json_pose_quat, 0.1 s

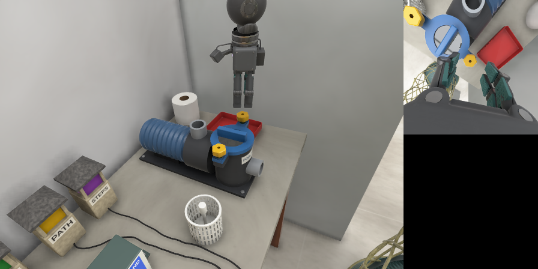R 499 -509 253, 3 -4 -100, -39 -92 2, 57. Base. Camera 737 41 596, -15 -77 -62, -96 27 -11
{"arm": {"position": [0.499, -0.509, 0.253], "rotation": [0.014, 0.980, -0.197, 0.018], "gripper": 0.057}, "base": [0.000, 0.000, 0.000]}

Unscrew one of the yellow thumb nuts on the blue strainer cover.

{"arm": {"position": [0.498, -0.511, 0.236], "rotation": [0.003, 0.976, -0.218, 0.001]}}
